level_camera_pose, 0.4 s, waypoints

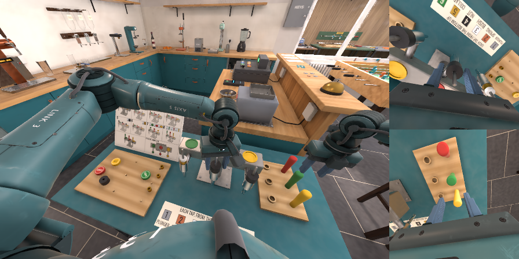R 413 405 254, 0 100 0, 96 0 -29, 46. L 73 379 260, 0 100 -1, -100 0 -8, 47. Base. Head 11 40. Camera 591, 0 64 76, 100 0 0
R603601314500600500596500471046 L518595315500600499400500492047 B500500500 E500500

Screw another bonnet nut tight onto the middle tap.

L518595315500600499400500492003
